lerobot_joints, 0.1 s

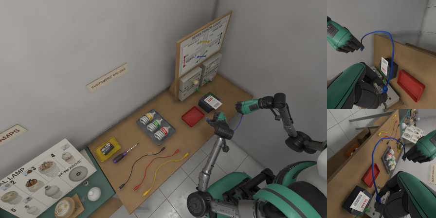R joints 28 14 -15 125 34 -94 -74, 498 -106 232, 70 -16 -69, 2 98 -21, 2, tips 15 34 124, 17 56 126, 6 45 63, -10 43 56, -22 42 51. L joints 41 40 -31 125 50 -77 -55, 499 108 240, 71 16 -69, -2 98 21, 1, tips 12 -35 125, 17 -58 126, 6 -44 65, -10 -43 57, -22 -41 52. Torso joints 291. Base. Camera 222 526 1053, 50 -23 -84, -47 -88 -4
{"right_j1.pos": 27.9, "right_j2.pos": 13.9, "right_j3.pos": -14.8, "right_j4.pos": 124.9, "right_j5.pos": 34.5, "right_j6.pos": -94.2, "right_j7.pos": -73.8, "right_grip.pos": 2, "right_thumb_x.pos": 15.3, "right_thumb_y.pos": 34.1, "right_thumb_z.pos": 123.8, "right_index_x.pos": 17.1, "right_index_y.pos": 56.4, "right_index_z.pos": 125.6, "right_middle_x.pos": 6.5, "right_middle_y.pos": 44.9, "right_middle_z.pos": 62.9, "right_ring_x.pos": -10.1, "right_ring_y.pos": 43.2, "right_ring_z.pos": 55.8, "right_little_x.pos": -21.9, "right_little_y.pos": 41.7, "right_little_z.pos": 51.1, "left_j1.pos": 40.7, "left_j2.pos": 39.8, "left_j3.pos": -31.4, "left_j4.pos": 125.2, "left_j5.pos": 50.0, "left_j6.pos": -77.4, "left_j7.pos": -55.2, "left_grip.pos": 1, "left_thumb_x.pos": 12.0, "left_thumb_y.pos": -35.3, "left_thumb_z.pos": 124.6, "left_index_x.pos": 16.8, "left_index_y.pos": -57.7, "left_index_z.pos": 126.3, "left_middle_x.pos": 6.3, "left_middle_y.pos": -44.3, "left_middle_z.pos": 65.0, "left_ring_x.pos": -10.5, "left_ring_y.pos": -42.7, "left_ring_z.pos": 57.2, "left_little_x.pos": -21.7, "left_little_y.pos": -41.0, "left_little_z.pos": 51.9, "t1.pos": 290.8, "forward.pos": 0.0, "left.pos": 0.0, "turn_left.pos": 0.0}

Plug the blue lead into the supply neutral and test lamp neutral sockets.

{"right_j1.pos": 27.9, "right_j2.pos": 14.0, "right_j3.pos": -14.8, "right_j4.pos": 124.9, "right_j5.pos": 34.5, "right_j6.pos": -94.1, "right_j7.pos": -73.8, "right_grip.pos": 0, "right_thumb_x.pos": 17.1, "right_thumb_y.pos": 47.3, "right_thumb_z.pos": 119.5, "right_index_x.pos": 19.1, "right_index_y.pos": 41.9, "right_index_z.pos": 119.7, "right_middle_x.pos": 6.5, "right_middle_y.pos": 44.9, "right_middle_z.pos": 62.9, "right_ring_x.pos": -10.3, "right_ring_y.pos": 43.5, "right_ring_z.pos": 55.6, "right_little_x.pos": -21.2, "right_little_y.pos": 40.8, "right_little_z.pos": 52.0, "left_j1.pos": 40.7, "left_j2.pos": 39.8, "left_j3.pos": -31.4, "left_j4.pos": 125.2, "left_j5.pos": 50.1, "left_j6.pos": -77.5, "left_j7.pos": -55.2, "left_grip.pos": 0, "left_thumb_x.pos": 13.8, "left_thumb_y.pos": -43.9, "left_thumb_z.pos": 122.3, "left_index_x.pos": 17.8, "left_index_y.pos": -49.0, "left_index_z.pos": 123.5, "left_middle_x.pos": 6.3, "left_middle_y.pos": -44.3, "left_middle_z.pos": 65.0, "left_ring_x.pos": -10.6, "left_ring_y.pos": -42.8, "left_ring_z.pos": 57.1, "left_little_x.pos": -21.0, "left_little_y.pos": -41.8, "left_little_z.pos": 51.2, "t1.pos": 290.8, "forward.pos": -0.1, "left.pos": 0.0, "turn_left.pos": 0.0}
